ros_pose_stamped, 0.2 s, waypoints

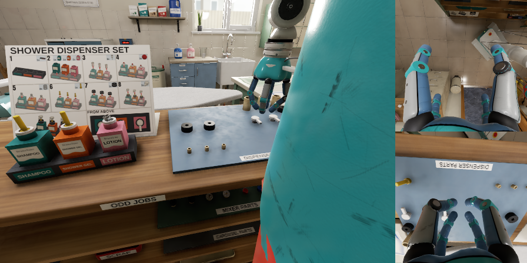R 182 -517 122, 0 0 -100, 100 2 0, 25, tips 0 -19 123, 19 0 124, 0 19 123, -19 0 124. L 436 285 323, 0 0 -100, 0 -100 0, 126, tips 0 73 123, 73 0 123, 0 -73 123, -73 0 123. Base. Head -58 31. Camera 124 -76 286, 45 -73 -52, -85 -53 0
right_pose: {position: {x: 0.1817, y: -0.5172, z: 0.1223}, orientation: {x: 0.701, y: 0.713, z: -0.002, w: 0.001}}
right_gripper: {position: 0.0246}
right_thumb: {thumb_x: 0.0000, thumb_y: -0.0189, thumb_z: 0.1234}
right_index: {index_x: 0.0190, index_y: 0.0000, index_z: 0.1237}
right_middle: {middle_x: 0.0000, middle_y: 0.0191, middle_z: 0.1234}
right_ring: {ring_x: -0.0190, ring_y: 0.0000, ring_z: 0.1239}
left_pose: {position: {x: 0.4357, y: 0.2854, z: 0.3228}, orientation: {x: -1.000, y: 0.000, z: 0.001, w: 0.000}}
left_gripper: {position: 0.1261}
left_thumb: {thumb_x: 0.0000, thumb_y: 0.0727, thumb_z: 0.1231}
left_index: {index_x: 0.0728, index_y: 0.0000, index_z: 0.1231}
left_middle: {middle_x: 0.0000, middle_y: -0.0728, middle_z: 0.1231}
left_ring: {ring_x: -0.0728, ring_y: 0.0000, ring_z: 0.1231}
base: {forward: 0.0000, left: 0.0000, turn_left: 0.000}
head: {pan: -1.013, tilt: 0.541}

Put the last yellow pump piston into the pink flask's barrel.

right_pose: {position: {x: 0.1307, y: -0.5556, z: 0.1151}, orientation: {x: 0.701, y: 0.713, z: -0.003, w: 0.002}}
right_gripper: {position: 0.0248}
right_thumb: {thumb_x: 0.0000, thumb_y: -0.0190, thumb_z: 0.1234}
right_index: {index_x: 0.0196, index_y: 0.0000, index_z: 0.1236}
right_middle: {middle_x: 0.0000, middle_y: 0.0192, middle_z: 0.1234}
right_ring: {ring_x: -0.0191, ring_y: 0.0000, ring_z: 0.1239}
left_pose: {position: {x: 0.4356, y: 0.2851, z: 0.3230}, orientation: {x: -1.000, y: 0.000, z: 0.001, w: 0.000}}
base: {forward: -0.0002, left: -0.0002, turn_left: 0.000}
